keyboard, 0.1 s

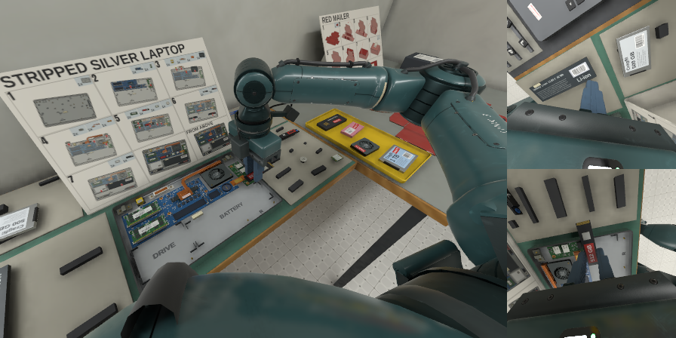R 0 343 322, 0 100 0, 64 0 -77, 21. L -462 292 113, 0 100 -1, 4 1 100, 0. Base. Head -20 46. Camera 402, 0 72 70, 100 0 0

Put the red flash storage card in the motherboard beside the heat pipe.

R> a23 r1 s11 e1 x11
